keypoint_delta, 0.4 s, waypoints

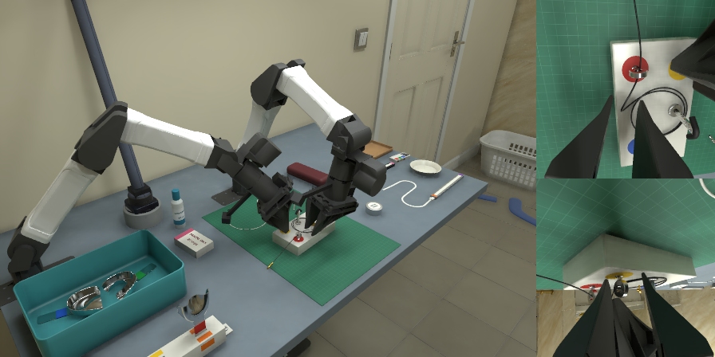R 36 575 814, 71 71 6, -9 1 100, 31. L 102 564 787, -19 98 3, -52 -13 84, 25. Camera 617, 0 48 88, 100 0 0

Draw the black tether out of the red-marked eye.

R500500497498500524504500468 L500500500505502491494499510
